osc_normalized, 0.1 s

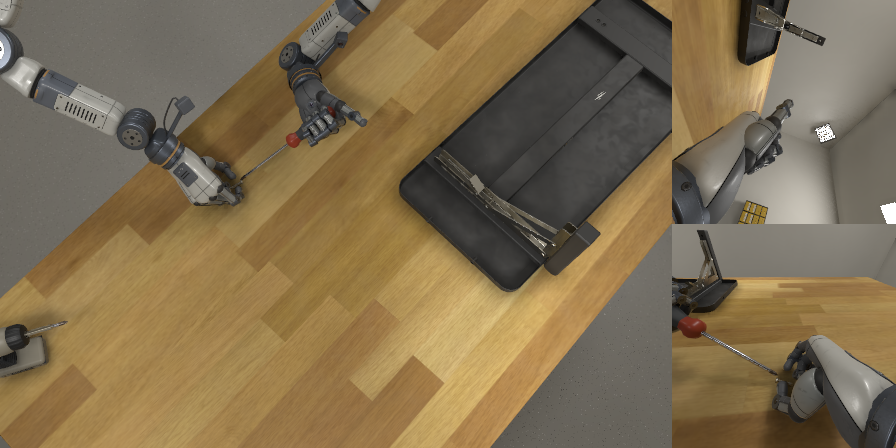R 444 104 9, -18 56 -81, 92 38 6, 9, tips 17 30 106, 18 64 108, 6 43 74, -10 40 66, -21 39 60. L 405 277 167, 69 -15 71, -64 -59 49, 0, tips 66 -95 80, 22 -36 65, 5 -33 66, -12 -32 67, -28 -38 70. Camera 956 315 1205, -33 -2 -94, 4 100 -3

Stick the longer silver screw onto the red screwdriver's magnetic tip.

[0.000, 0.000, 0.000, 0.000, 0.000, 0.000, 0.82, 0.000, 0.000, 0.000, 0.000, 0.000, 0.000, 0.000, 0.000, 0.000, 0.000, 0.000, 0.000, 0.000, 0.000, 0.000, 0.000, 0.000, 0.000, 0.000, 0.000, 0.000, 1.00, 0.000, 0.000, 0.000, 0.000, 0.000, 0.000, 0.000, 0.000, 0.000, 0.000, 0.000, 0.000, 0.000, 0.000, 0.000]
